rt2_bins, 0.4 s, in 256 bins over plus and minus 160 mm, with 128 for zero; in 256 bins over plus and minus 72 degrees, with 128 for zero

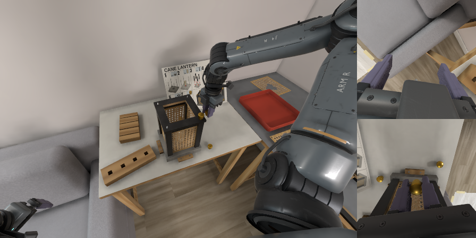R 288 -559 191, 0 0 -100, -87 48 0, 24. L 638 95 127, 25 -7 -96, 0 -100 7, 94. Base. Head -63 48. Camera 196 -70 682, 30 -59 -75, -89 -46 0

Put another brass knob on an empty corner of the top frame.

0 135 129 154 128 128 143 255 128 128 128 128 128 128 0 128 128 128 128 128
